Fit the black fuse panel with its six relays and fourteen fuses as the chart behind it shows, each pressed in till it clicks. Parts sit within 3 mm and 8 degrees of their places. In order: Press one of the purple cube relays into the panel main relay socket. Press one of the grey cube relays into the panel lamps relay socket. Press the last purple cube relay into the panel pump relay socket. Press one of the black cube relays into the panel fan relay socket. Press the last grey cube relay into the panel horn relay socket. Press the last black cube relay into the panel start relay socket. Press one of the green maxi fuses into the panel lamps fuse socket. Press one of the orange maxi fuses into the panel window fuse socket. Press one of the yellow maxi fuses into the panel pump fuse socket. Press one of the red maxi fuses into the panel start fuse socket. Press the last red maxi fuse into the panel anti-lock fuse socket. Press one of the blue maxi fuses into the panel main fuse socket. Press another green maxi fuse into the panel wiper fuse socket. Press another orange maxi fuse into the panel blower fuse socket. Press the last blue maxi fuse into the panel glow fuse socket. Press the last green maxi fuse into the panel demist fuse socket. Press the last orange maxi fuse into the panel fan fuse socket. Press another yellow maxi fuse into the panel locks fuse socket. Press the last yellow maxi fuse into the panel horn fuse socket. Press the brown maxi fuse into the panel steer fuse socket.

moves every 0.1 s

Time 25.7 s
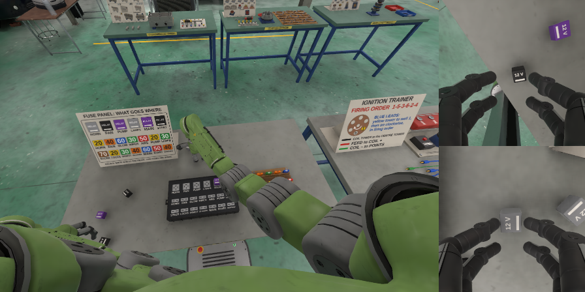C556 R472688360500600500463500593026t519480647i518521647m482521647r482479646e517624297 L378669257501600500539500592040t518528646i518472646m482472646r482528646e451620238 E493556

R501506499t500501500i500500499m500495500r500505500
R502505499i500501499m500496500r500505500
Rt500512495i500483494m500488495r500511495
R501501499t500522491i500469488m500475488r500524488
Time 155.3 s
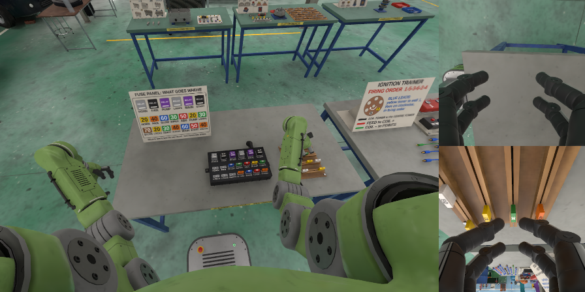C556 R619680367557582507488500599017t519484646i518517646m482517646r482483646e560634288 L375670313500600500487500599059t519538647i518462647m482463647r482538646e430617259 E493556

R533513506
R520511504
R510507502
R503504500
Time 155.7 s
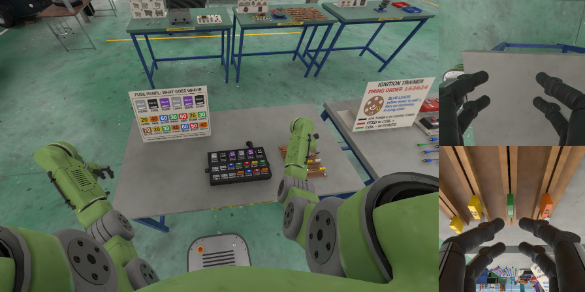C556 R627684369557582507488500599017t519484646i518517646m482517646r482483646e564632291 L375670313500600500487500599059t519538647i518462647m482463647r482538646e429617258 E493556

hold
hold
hold
hold
hold
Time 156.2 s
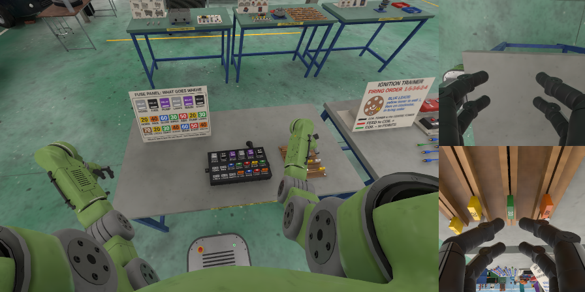C556 R627684369557582507488500599017t519484646i518517646m482517646r482483646e565632291 L375670313500600500487500599059t519538647i518462647m482463647r482538646e430617259 E493556

R500504499
R500508499t500502500i500497500m500498500r500502500
R500510499t500504500i500495500m500496500r500505500
R500510499t500504500i500495500m500496500
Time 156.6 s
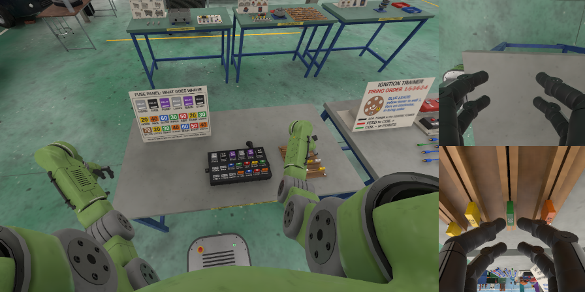C556 R627688369557582507488500599011t519486646i518514647m482514646r482486647e565632292 L375670313500600500487500599059t519538647i518462647m482463647r482538646e430617259 E493556

R500509499t500504500i500495500m500496500r500505500
R500506499t500504500i500495500m500496500r500505500
R500503499t500502500i500495500m500496500r500505500
Rt500499500i500500499m500495500r500505500
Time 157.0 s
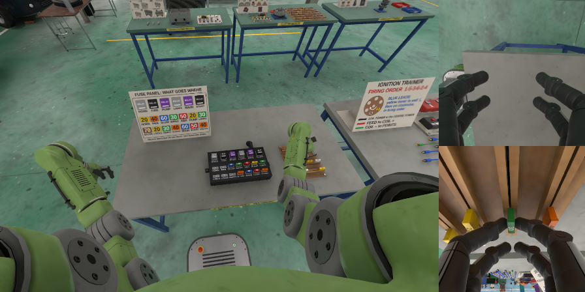C556 R627690369557582507488500599006t519489647i518510647m482510646r482492647e565632292 L375670313500600500487500599059t519538647i518462647m482463647r482538646e430617259 E493556

Ri500501499m500495500r500505500
Rm500495500
Rt500510496i500486494m500488494r500512494
Rt500519491i500472486m500476485r500525485
